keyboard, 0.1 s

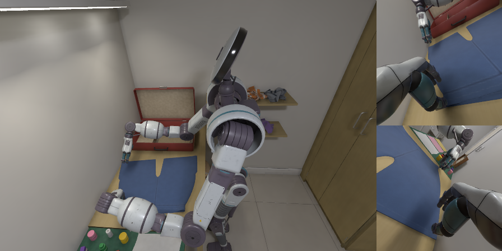R -539 972 1015, -28 96 -3, -2 -4 -100, 52, tips 21 22 153, 30 94 154, 6 94 154. L -461 994 622, 0 100 1, 31 1 -95, 52, tips 22 -22 153, 30 -94 154, 6 -95 154. Base. Camera 1056, -3 56 83, 100 6 0

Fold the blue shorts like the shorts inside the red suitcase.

R> a10 f12 s2 q2 L> f6 w2 e1 x1
